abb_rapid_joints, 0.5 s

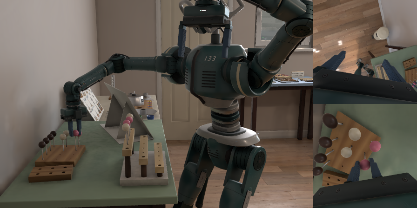R joints 92 64 -110 82 -87 72 -78, 483 -436 112, 0 0 -100, -100 -8 0, 28. L joints 152 50 -124 84 -65 103 -129, 451 352 508, 20 8 -98, 42 -91 1, 110. Torso joints 436. Base. Camera 1102 1010 567, -59 -78 -21, -80 60 -2
T_ROB_R: MoveAbsJ [92.0,64.0,-109.6,81.6,-86.6,72.4,-77.6], vmax, fine, tool0;
T_ROB_R: g_MoveTo 28.2;
T_ROB_L: MoveAbsJ [151.7,49.6,-123.6,83.7,-65.0,103.0,-128.8], vmax, fine, tool0;
T_ROB_L: g_MoveTo 110.0;
Set_torso [435.5];
Set_base [0.0,0.0,0.0];

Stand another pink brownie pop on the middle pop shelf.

T_ROB_R: MoveAbsJ [100.6,64.3,-108.6,94.2,-85.6,80.9,-66.6], vmax, fine, tool0;
T_ROB_R: g_MoveTo 26.7;
T_ROB_L: MoveAbsJ [151.7,49.7,-123.7,83.9,-65.0,102.9,-128.7], vmax, fine, tool0;
Set_torso [436.5];
Set_base [-0.2,0.0,0.0];
